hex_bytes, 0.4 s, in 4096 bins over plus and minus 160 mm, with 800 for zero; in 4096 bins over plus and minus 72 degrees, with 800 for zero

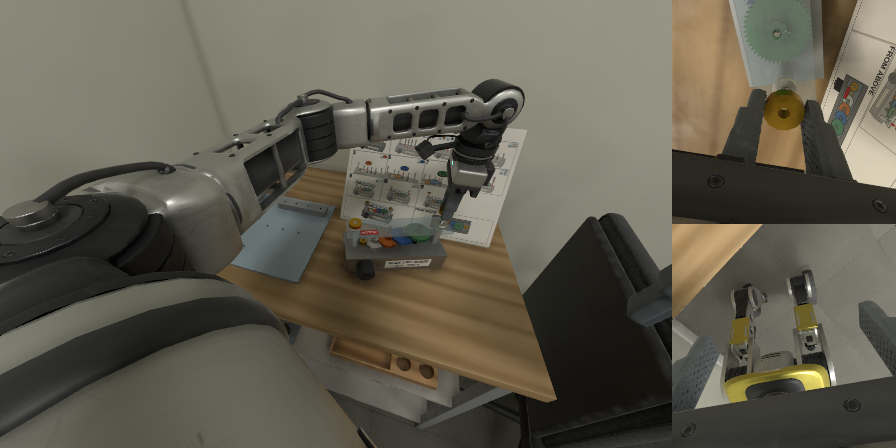R 254 142 30, 0 100 0, 71 0 -71, 110. L 242 310 380, -1 100 0, 31 1 95, 29. Base. Head 45 43. Camera 465, 0 68 73, 100 0 0

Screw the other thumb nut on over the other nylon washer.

8008008008008008000007F580082E800800800FCD800800800800800
